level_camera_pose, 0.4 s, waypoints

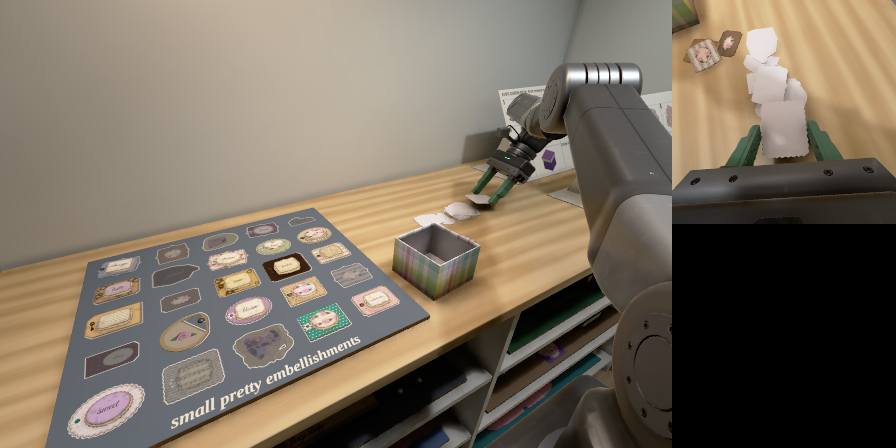R 400 368 803, -58 80 -16, -25 1 97, 60. Base. Camera 403, -1 49 87, 100 1 0
R600592451442580484475501597060 B500500500

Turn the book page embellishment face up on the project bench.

R600591451442580484475501597057
